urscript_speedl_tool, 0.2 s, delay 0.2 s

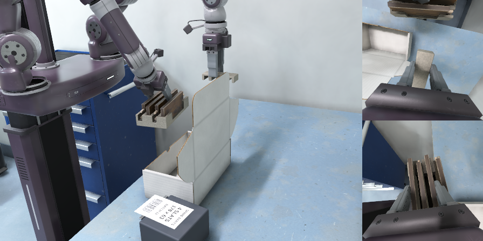R -93 388 1122, 22 78 59, 94 0 -35, 60. L 97 291 1061, 0 100 -1, 46 1 89, 39. Base. Camera 571, -2 40 92, 100 5 0

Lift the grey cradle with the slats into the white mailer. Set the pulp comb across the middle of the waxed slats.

speedl(in_tool([0.001, -0.004, -0.001, 0.00, 0.00, 0.00]), a=5) # right
rq_move(115) # right
speedl(in_tool([0.004, 0.000, -0.002, 0.00, 0.00, 0.00]), a=5) # left
rq_move(159) # left
set_base([0.002, 0.000, 0.00])
